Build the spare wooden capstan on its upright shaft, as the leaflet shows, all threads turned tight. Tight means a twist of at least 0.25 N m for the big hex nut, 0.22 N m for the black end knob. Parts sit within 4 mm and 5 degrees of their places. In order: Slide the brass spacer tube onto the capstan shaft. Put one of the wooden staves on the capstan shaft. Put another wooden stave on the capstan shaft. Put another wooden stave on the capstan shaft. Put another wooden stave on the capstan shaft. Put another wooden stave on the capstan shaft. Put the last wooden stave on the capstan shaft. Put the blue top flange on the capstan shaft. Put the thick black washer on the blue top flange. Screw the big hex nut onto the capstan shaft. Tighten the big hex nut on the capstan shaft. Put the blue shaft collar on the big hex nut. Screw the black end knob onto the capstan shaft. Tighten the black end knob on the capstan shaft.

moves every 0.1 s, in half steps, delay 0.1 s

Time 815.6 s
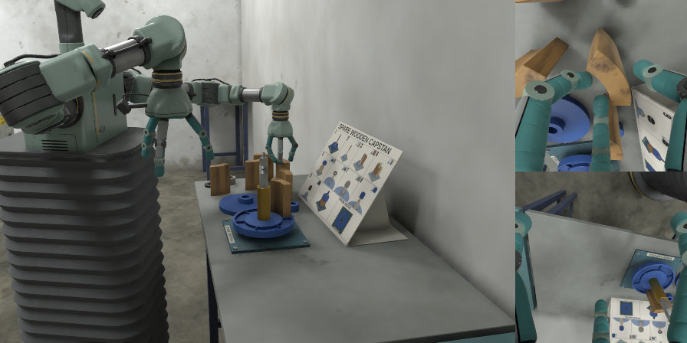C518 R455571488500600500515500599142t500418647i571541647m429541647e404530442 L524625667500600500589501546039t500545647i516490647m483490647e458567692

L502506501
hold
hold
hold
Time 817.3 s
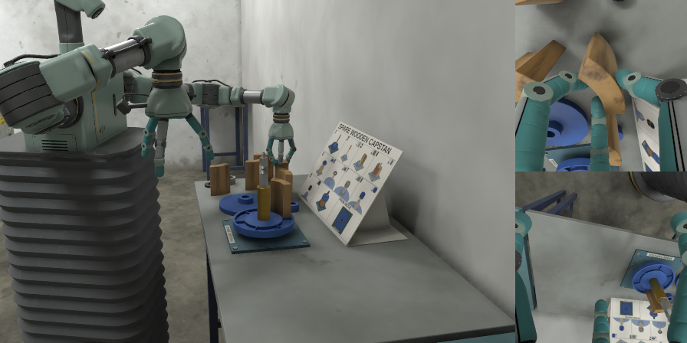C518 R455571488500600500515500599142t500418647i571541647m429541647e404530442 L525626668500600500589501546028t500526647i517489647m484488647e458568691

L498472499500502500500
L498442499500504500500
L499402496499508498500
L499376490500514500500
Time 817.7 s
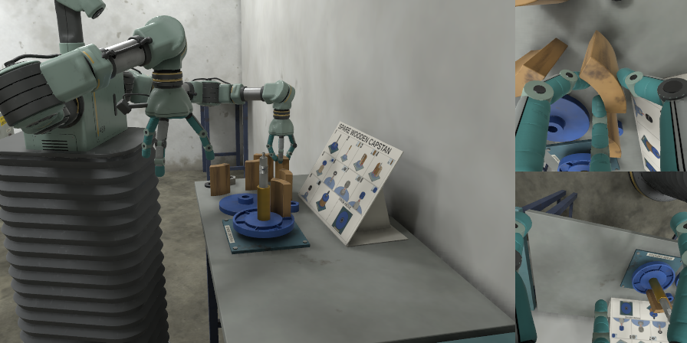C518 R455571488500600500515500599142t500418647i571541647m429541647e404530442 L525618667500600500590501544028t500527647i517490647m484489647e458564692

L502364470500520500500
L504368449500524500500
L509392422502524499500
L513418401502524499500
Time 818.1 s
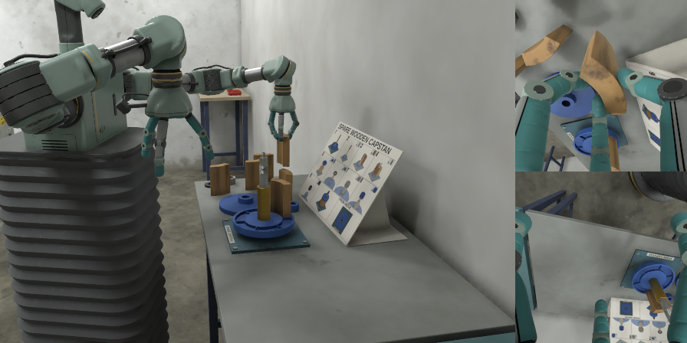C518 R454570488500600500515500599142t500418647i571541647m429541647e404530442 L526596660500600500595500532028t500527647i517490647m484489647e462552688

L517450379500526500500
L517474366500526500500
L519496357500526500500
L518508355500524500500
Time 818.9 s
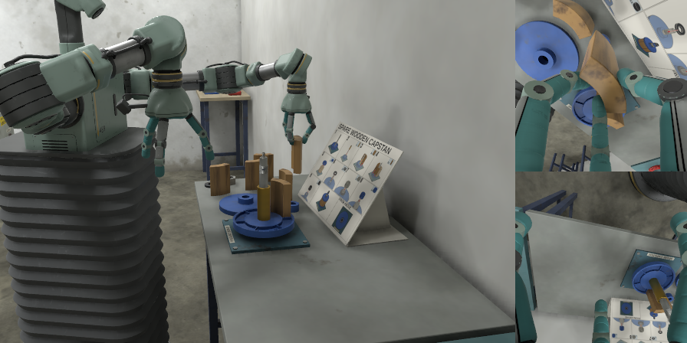C518 R455571488500600500515500599142t500418647i571541647m429541647e404530442 L533593611499600501600501502028t500527647i517490647m484489647e479549653

L512514353498526499500
L506516355498526499500
L498516355499526498500
L486516358500524500500
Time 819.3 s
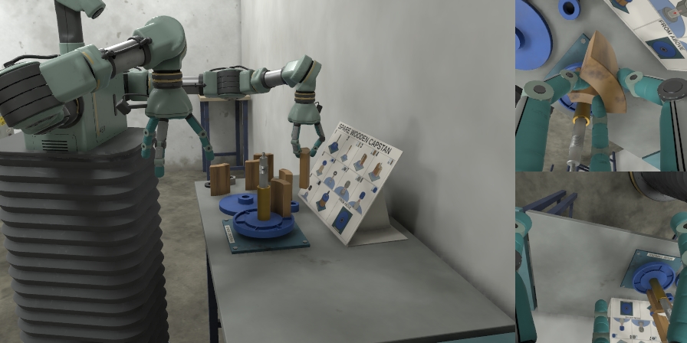C518 R455571488500600500515500599142t500418647i571541647m429541647e404530442 L536597585499600500599501486028t500527647i517490647m484489647e481550627

L467518366500524500500
L450522383499524498500
L434536423499522498500
L430548466499520498500
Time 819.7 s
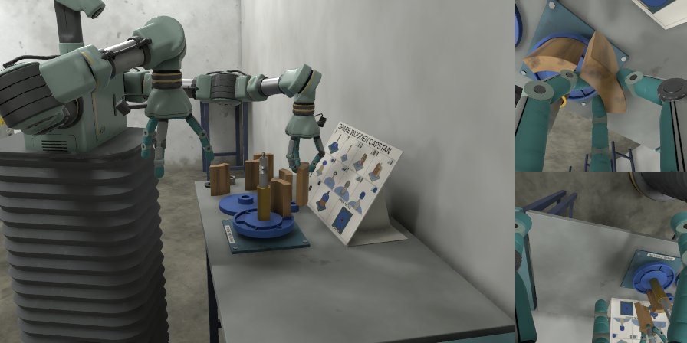C518 R454571487500600500515500599142t500418647i571541647m429541647e404530442 L529601563499600501596501471028t500527647i517490647m484489647e478553611

L437556499e508548548
L453552511498508501500e505540540
L472534510e502526520
hold
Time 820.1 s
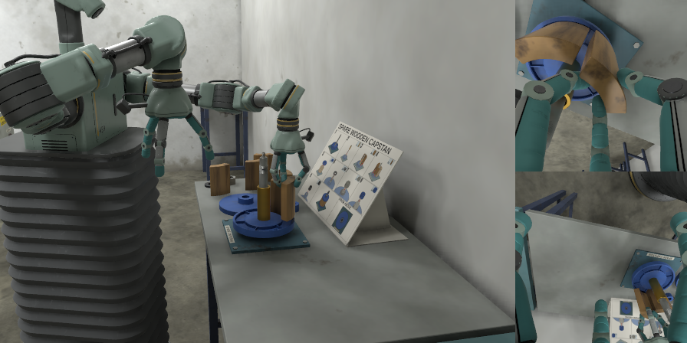C518 R455570488500600500515500599142t500418647i571541647m429541647e404530442 L520611563499600501594501465028t500527647i517490647m484489647e479561620

hold
L497496503
hold
hold
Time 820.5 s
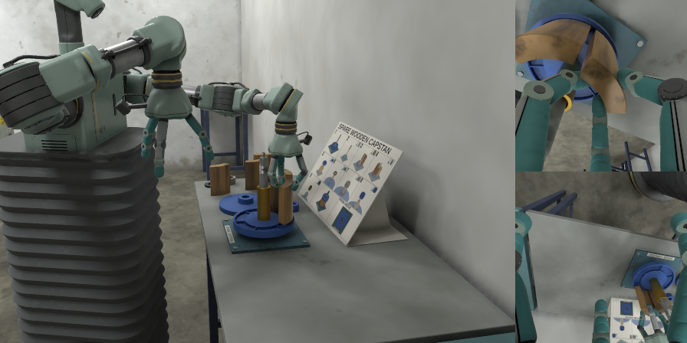C518 R454571488500600500515500599142t500418647i571541647m429541647e404530442 L520612563499600500594501465028t500527647i517490647m484489647e479561620

L496496507501498502500
L496498509499496502500
L496500509499496502500
L496502507
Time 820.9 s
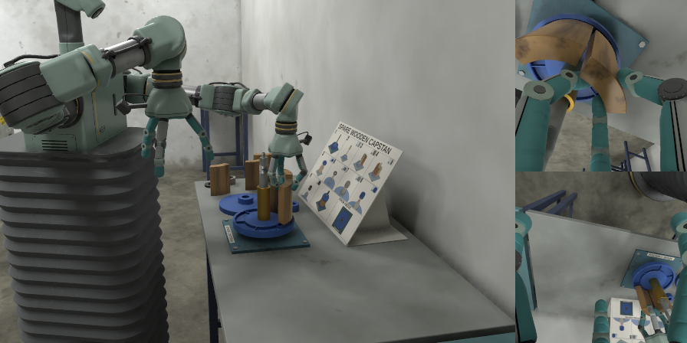C518 R455571488500600500515500599142t500418647i571541647m429541647e404530442 L520612564498600500594502467028t500527647i517490647m484489647e479561621

L497506503500498500500
L497508503
L496510501
L497510503
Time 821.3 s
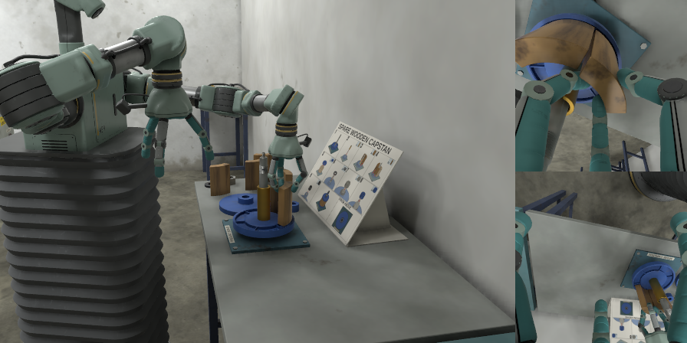C518 R454571488500600500515500599142t500418647i571541647m429541647e404530442 L519614564498600500595502468028t500527647i517490647m484489647e479562621

L497510503
L497508503
L497506503
hold
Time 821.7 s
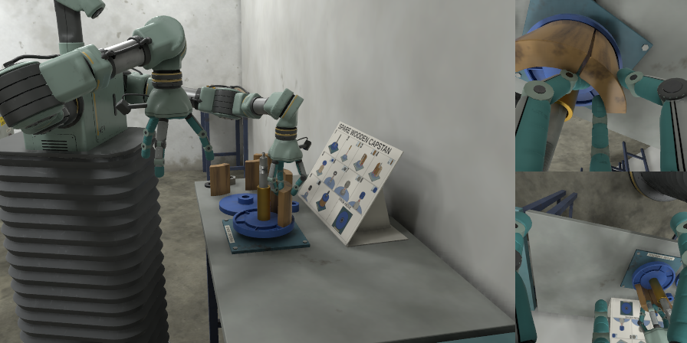C518 R454571488500600500515500599142t500418647i571541647m429541647e404530442 L519616564498600500595502468028t500527647i517490647m484489647e479564621

hold
Lt500507500i500501500m499502500
L499498502t500515500i499502500m498503500
Lt500514499m497504499
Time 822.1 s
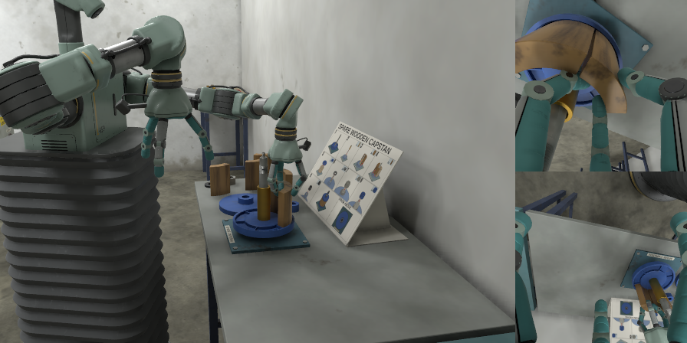C518 R454571488500600500515500599142t500418647i571541647m429541647e404530442 L519616564498600500595502468031t500533647i516490647m484490647e479564621

Lt500514498i499502500m498504499
L497498503t500513499i500501500m499500500
Lt500507500m501498500
Lt500502501i501500500m501497501
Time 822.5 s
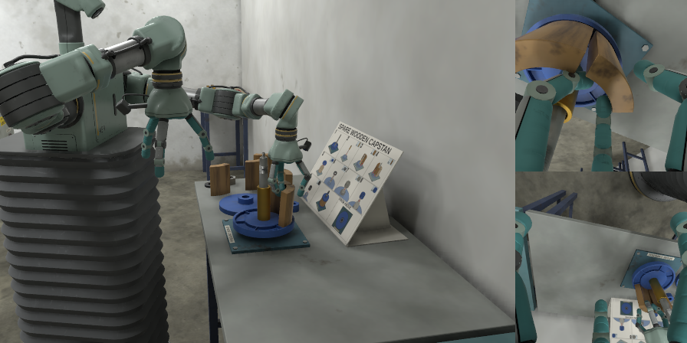C518 R455571488500600500515500599142t500418647i571541647m429541647e404530442 L519616564498600500595502468041t500549646i516492647m482492646e479564621

Li502499500
Lt500498500i501498500
Lt500499500i501498500
hold
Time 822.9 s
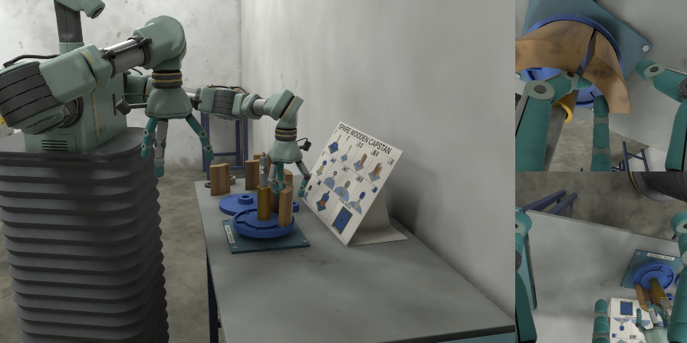C518 R454571488500600500515500599142t500418647i571541647m429541647e404530442 L519616564498600500595502468041t500547647i517490647m483490647e479564621

hold
Li500501500
hold
L497496505
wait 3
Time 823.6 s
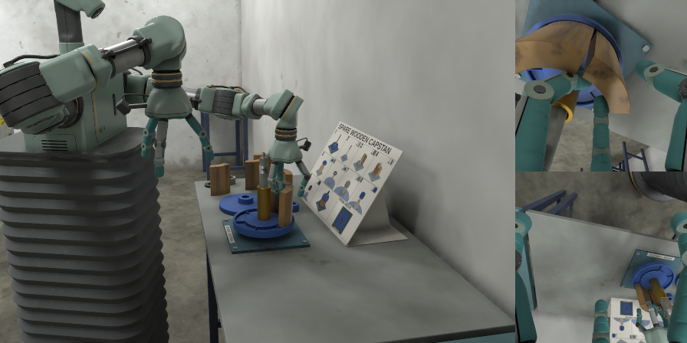C518 R454571488500600500515500599142t500418647i571541647m429541647e404530442 L519616564498600500595502468041t500547647i517490646m483490647e479564621

L492494502
L488490501i500501501
L488470503
L495452510500502500500
L511444530500508500500t500499500i500500499
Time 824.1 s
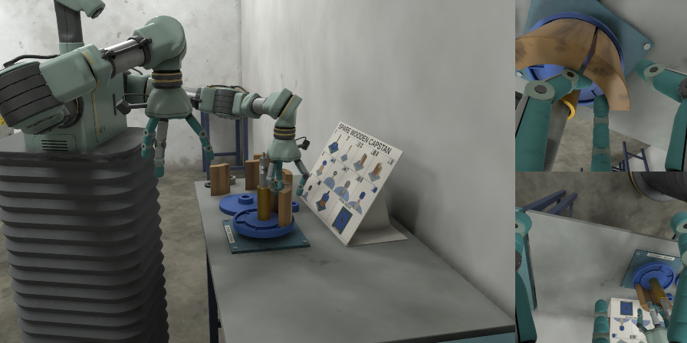C518 R455571488500600500515500599142t500418647i571541647m429541647e404530442 L518614564498600500595502468041t500547647i517491647m483490647e479562622

L527450559500512500500
L545468591500518500500t500498500
L551482612498522501500
L542496623500524500500
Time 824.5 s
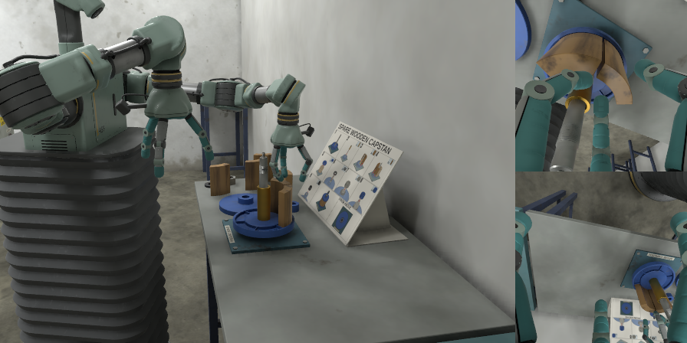C518 R454571488500600500515500599142t500418647i571541647m429541647e404530442 L524606575498600500592502460040t500546647i517491646m483490647e480558630

L523504624499524498500
L492508625499524498500
L463508625499524498500
L436508625500524500500
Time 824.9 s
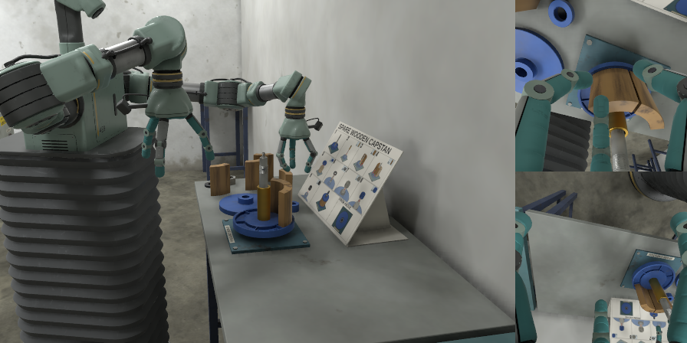C518 R455571488500600500515500599142t500418647i571541647m429541647e404530442 L527607596499600500585501447040t500545647i517491646m483490647e479562649

L420510621500524500500
L407512617500524500500
L399512610500524500500
L393510604501524502500
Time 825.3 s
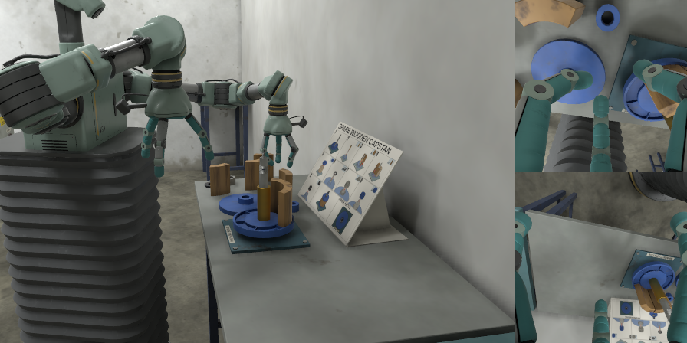C518 R454571488500600500515500599142t500418647i571541647m429541647e404530442 L514609618500600500576500435040t500545647i517491646m483490647e469565675

L392510600501524502500
L389510597499524502500
L387512597499524502500
L387510597500524500500
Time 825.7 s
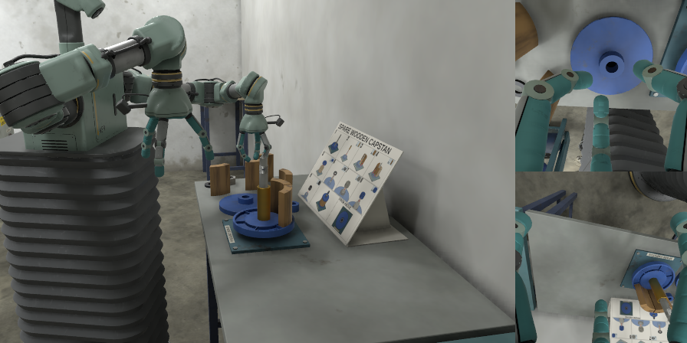C518 R454571488500600500515500599142t500418647i571541647m429541647e404530442 L495612635500600500565500424040t500545647i517491646m483490647e454566696

L389510597500524500500
L393510591500524500500
L402512585501522502500
L425518563501518502500
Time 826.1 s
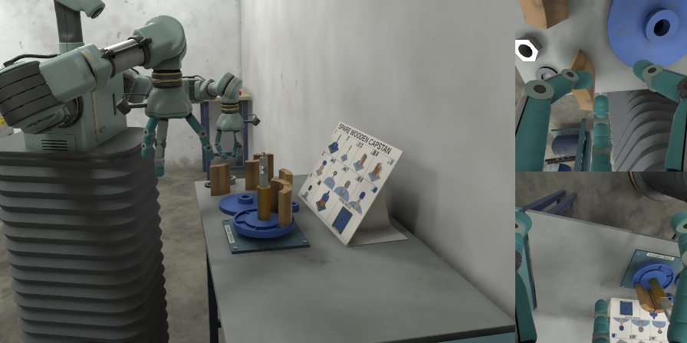C518 R454570488500600500515500599142t500418647i571541647m429541647e404530442 L475614652500600500553499415040t500545647i517491646m483490647e434564712

L452524541501514502500
L476518519
L492508507500504500500
L496500501
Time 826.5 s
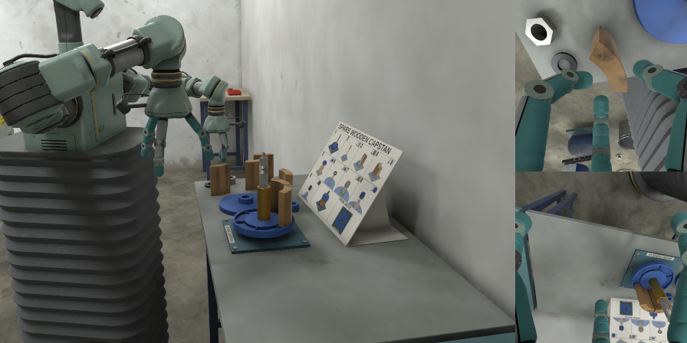C518 R454570488500600500515500599142t500418647i571541647m429541647e404530442 L467618659500600500546500411040t500545647i517491646m483490647e426562716

hold
hold
hold
hold
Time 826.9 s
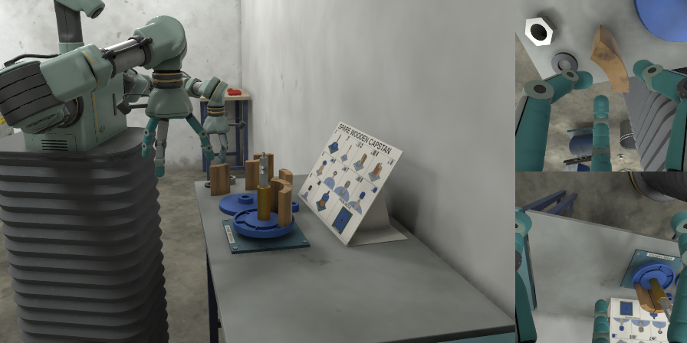C518 R455571488500600500515500599142t500418647i571541647m429541647e404530442 L467618659500600500546500411040t500545647i517491646m483490647e426562716

L499500498
hold
hold
L498498499
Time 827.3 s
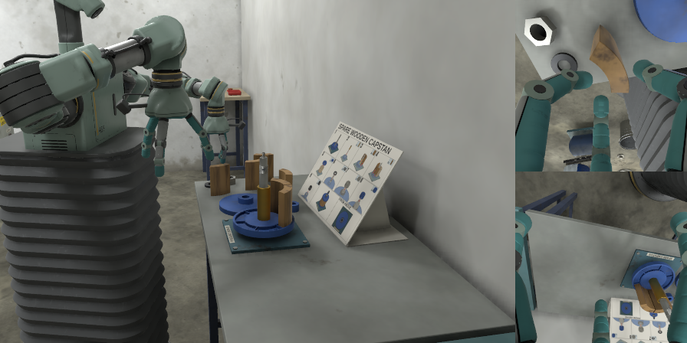C518 R455571488500600500515500599142t500418647i571541647m429541647e404530442 L467618659500600500546500411040t500545647i517491646m483490647e426562716

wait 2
L498508499
L498520499500502500500
L498530499
L499530498
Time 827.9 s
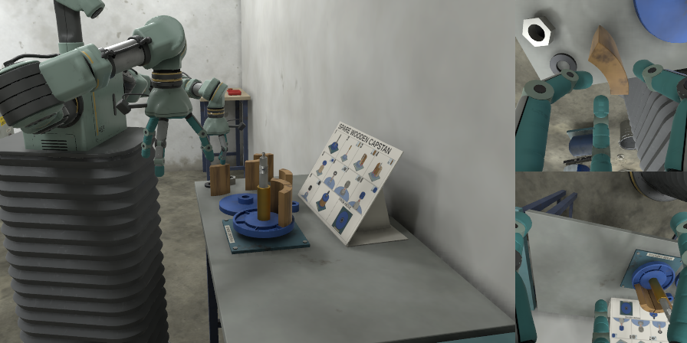C518 R454571488500600500515500599142t500418647i571541647m429541647e404530442 L467620659500600500545500411040t500545647i517491646m483490647e426564716

L499526498
L501520496
L501512496
L500506494
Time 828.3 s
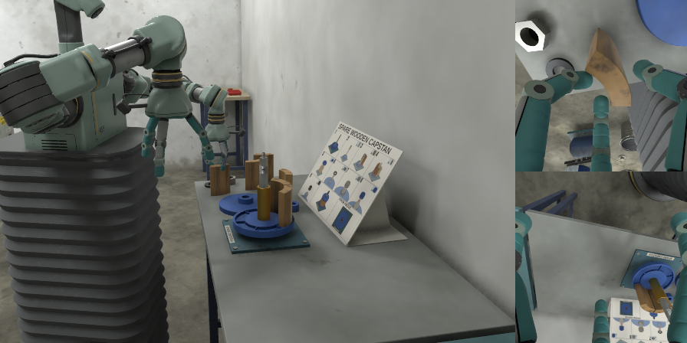C518 R455571488500600500515500599142t500418647i571541647m429541647e404530442 L467625659500600500545500411040t500545647i517491646m483490647e426566715

L501502496
L499500498
hold
hold
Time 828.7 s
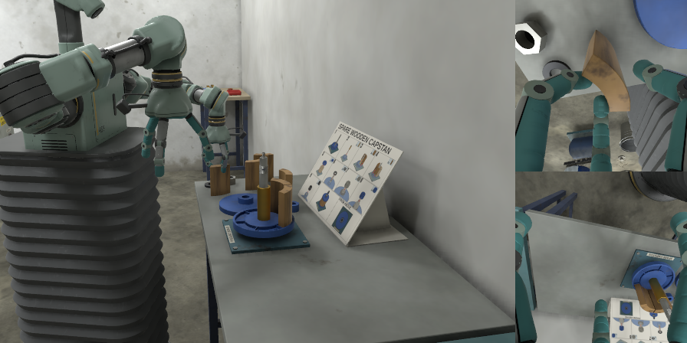C518 R455571488500600500515500599142t500418647i571541647m429541647e404530442 L468626658500600500545500411040t500545647i517491646m483490647e427567715

Lt500484501
hold
Lt500484500
Lt500491499
Lt500489498i500500501m501501500
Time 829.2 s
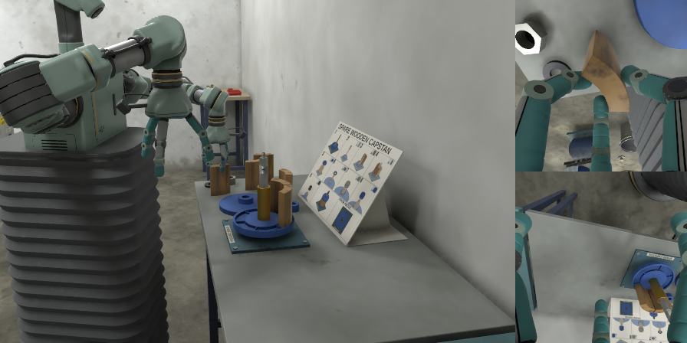C518 R455571488500600500515500599142t500418647i571541647m429541647e404530442 L468626658500600500545500411030t500530648i517490646m483490647e427566715

Lt500485496m501502499
Lt500482495i499503501m501504499
Lt500481493i499506500m501507498
Lt500482493i500510499m501511497
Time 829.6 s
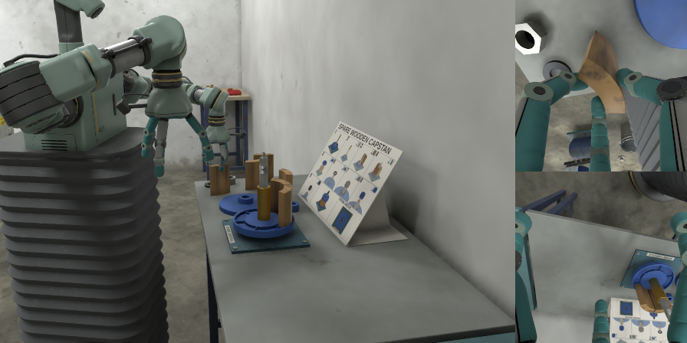C518 R454571488500600500515500599142t500418647i571541647m429541647e404530442 L468626658500600500545500411029t500524647i516486648m483486647e427566715

Lt500484492i500514497m502515496
hold
hold
hold
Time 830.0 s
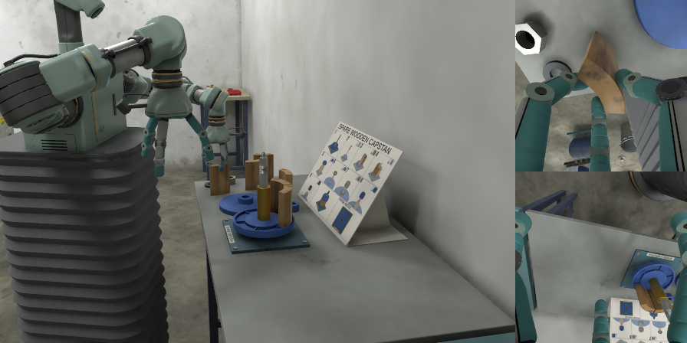C518 R455571488500600500515500599142t500418647i571541647m429541647e404530442 L468626658500600500545500411028t500525647i516488648m484488647e427566715

L497476497
L499456490500502500500
L503442462500504500500
L509442431502506499500
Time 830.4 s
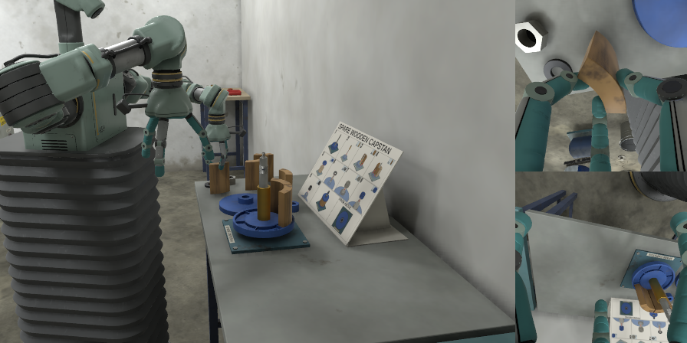C518 R455570488500600500515500599142t500418647i571541647m429541647e404530442 L468622657500600500545500411028t500526647i516488648m484488647e429565714

L513450394502506499500
L518458374502508499500
L519464363500508500500
L518466361500508500500
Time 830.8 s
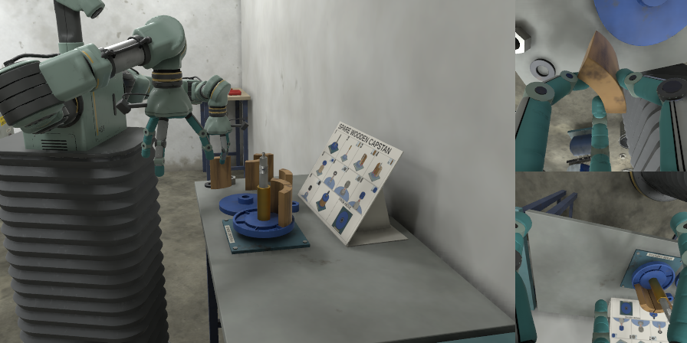C518 R455571488500600500515500599142t500418647i571541647m429541647e404530442 L471614639500600501541501409028t500526647i516488648m484488647e449567701

L518466360500508500500e614490375
L516466360500510500500e603486366
L516466362500510500500
L519466363502508499500
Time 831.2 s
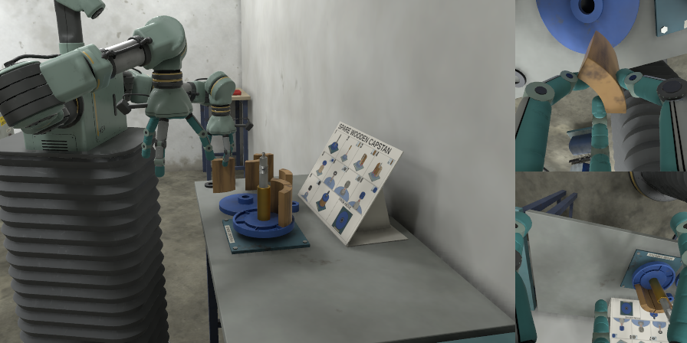C518 R455571488500600500515500599142t500418647i571541647m429541647e404530442 L474608614500600501536501407028t500526647i516488648m484488647e468564678

L521466363500508500500
L523466362500508500500
L525466364500510500500
L529466364499510498500e530478358
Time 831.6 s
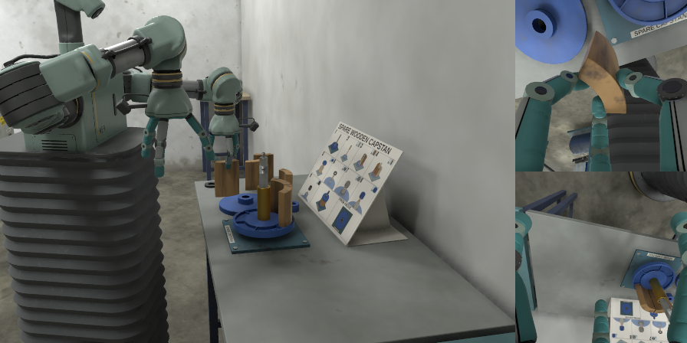C518 R455571488500600500515500599142t500418647i571541647m429541647e404530442 L478603589499600503531503405028t500526647i516488648m484488647e478557653

L536466367499508498500e518486361
L544464371499508498500e508490362
L556464378500508500500e499486361
L569468386500510500500
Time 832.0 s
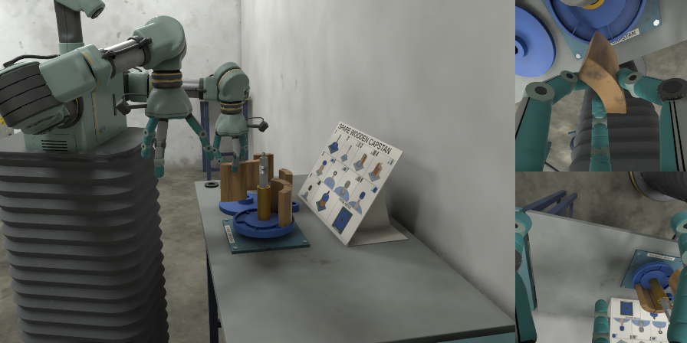C518 R455570488500600500515500599142t500418647i571541647m429541647e404530442 L486597565500600503526503403028t500526647i516488648m484488647e481554628

L586472402499510498500
L597480424499508498500
L589504455499508498500
L571530486499508498500
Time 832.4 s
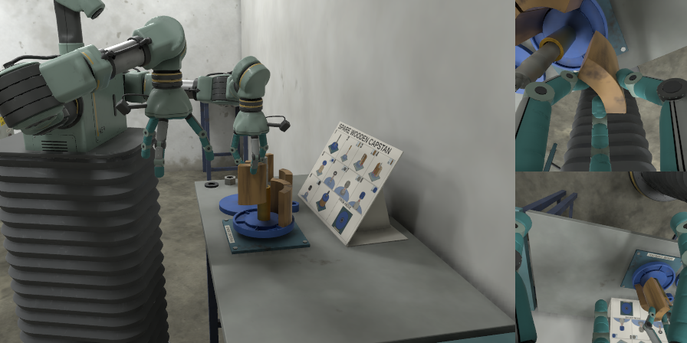C518 R454571488500600500515500599142t500418647i571541647m429541647e404530443 L501593547499600504521504402028t500526647i516488648m484488647e477553607

L540562517499508498500
L517580539499508498500
L500582544
L495566535
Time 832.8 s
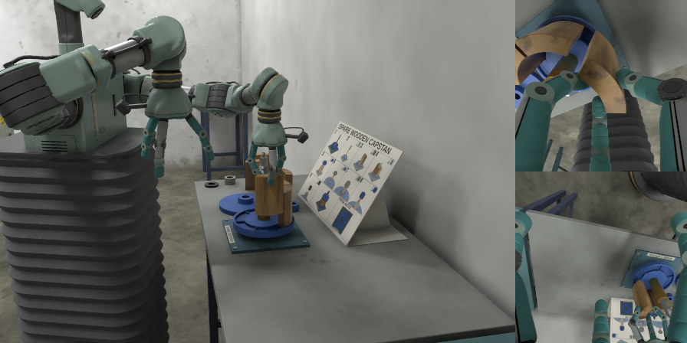C518 R455571488500600500515500599142t500418647i571541647m429541647e405530443 L508604549500600505516505401028t500526647i516488648m484488647e476564609

L495540520
hold
hold
hold
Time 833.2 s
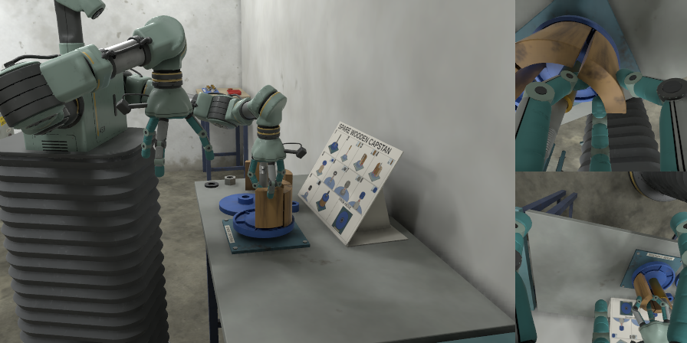C518 R454571488500600500515500599142t500418647i571541647m429541647e404530442 L508612552500600504515504401028t500526647i516488648m484488647e476568611

L497496503
hold
hold
L497496505
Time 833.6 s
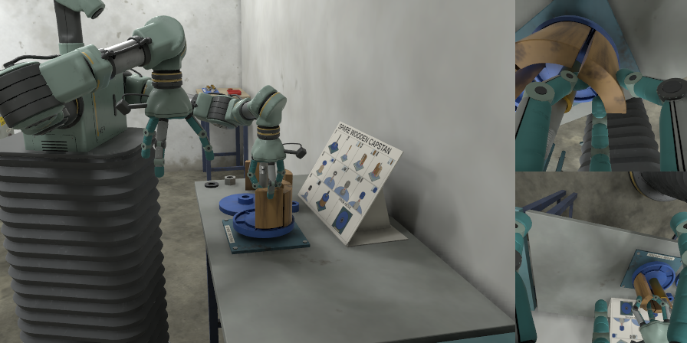C518 R455571488500600500515500599142t500418647i571541647m429541647e404530442 L508612552500600504515504401028t500526647i516488648m484488647e476569611

L495494506
hold
L497494505
hold
hold
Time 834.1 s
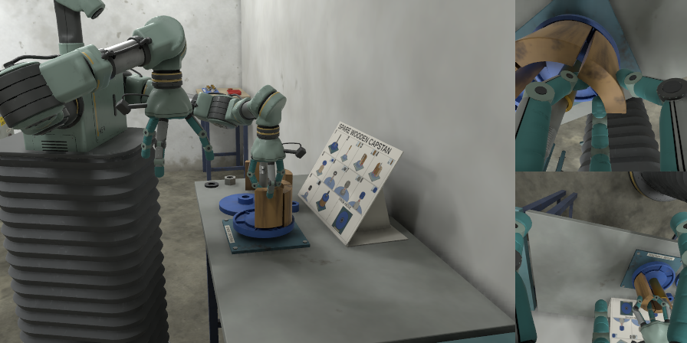C518 R454571488500600500515500599142t500418647i571541647m429541647e404530442 L508612553500600504515504401028t500526647i516488648m484488647e476568612

L497498505
L496500507498502501500
L496502509
L498502507
L497504505
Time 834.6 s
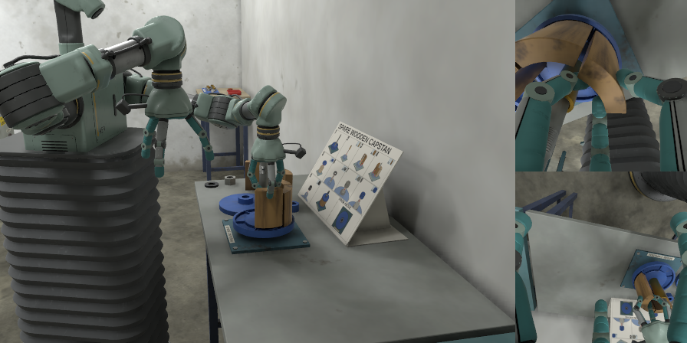C518 R454571488500600500515500599142t500418647i571541647m429541647e404530442 L508612554500600504515504401028t500526647i516488648m484488647e477569613

L497506503
L496508501
L497510503
L497510503
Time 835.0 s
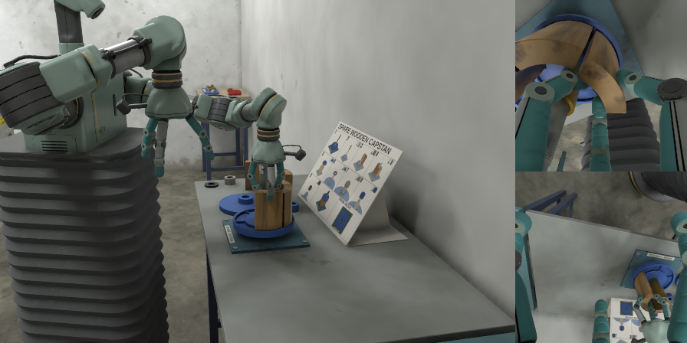C518 R454571488500600500515500599142t500418647i571541647m429541647e404530442 L508614554500600504514504401028t500526647i516488648m484488647e476571613

L497510503
L499508502
hold
hold
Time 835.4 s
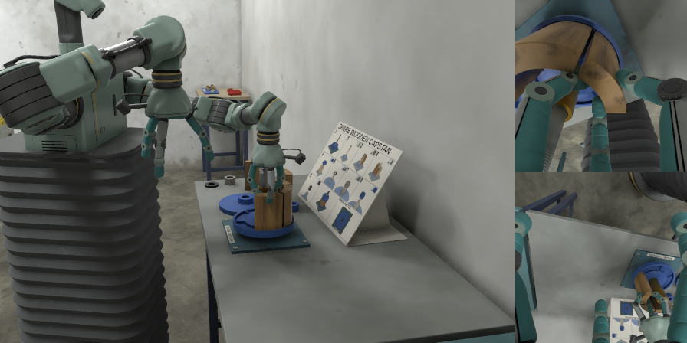C518 R454571488500600500515500599142t500418647i571541647m429541647e404530442 L508616554500600503514503401027t500526647i516488647m484488647e476572613

L497496503
hold
hold
hold
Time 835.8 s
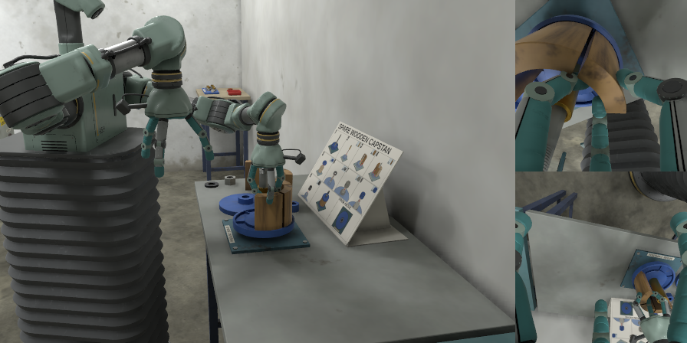C518 R455571488500600500515500599142t500418647i571541647m429541647e404530443 L508616554500600504514504401028t500526647i516488647m484488647e476572613

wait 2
Lt500515500i501504499m500504500
Lt500514499i501506497m500506499
Lt500513499i501506497m499506500
Lt500515498i502503498m499502500
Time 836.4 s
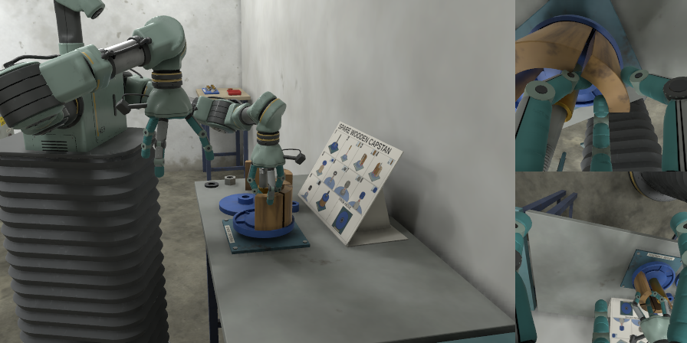C518 R454571488500600500515500599142t500418647i571541647m429541647e404530443 L507616554500600504514504401033t500537647i516493646m483493646e476572613

L499498502t500511499i501499500m500498500
Lt500505500i501495502m501496500
Lt500499501i499492503
Li496492502
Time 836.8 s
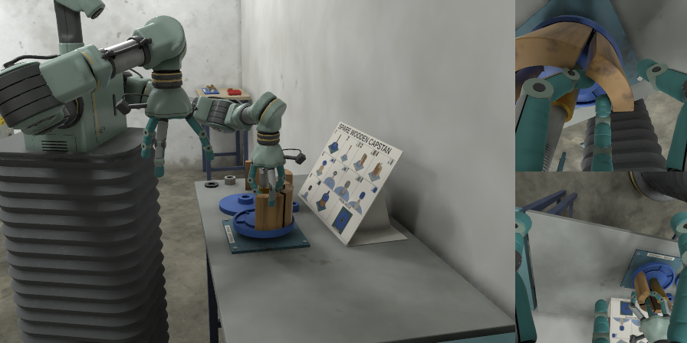C518 R454571488500600500515500599142t500418647i571541647m429541647e404530442 L508616554500600504514504401041t500548646i517492645m484492646e476572613

Li497495502
Li499501500
Li502504499
Li502505499
